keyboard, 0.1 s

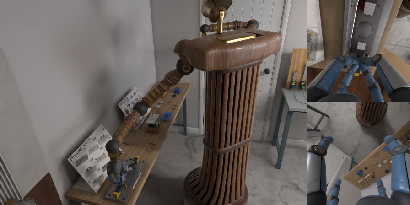R 423 664 2077, 1 100 0, -94 1 33, 195, tips 0 -110 179, 109 0 179, 0 109 179, -109 0 179. L -314 1107 1067, 0 100 0, 81 0 59, 3, tips 0 11 175, 11 0 175, 0 -12 175, -12 1 175. Base. Camera 1195, -4 46 89, 100 8 0

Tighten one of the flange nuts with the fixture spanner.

L> e11 x3
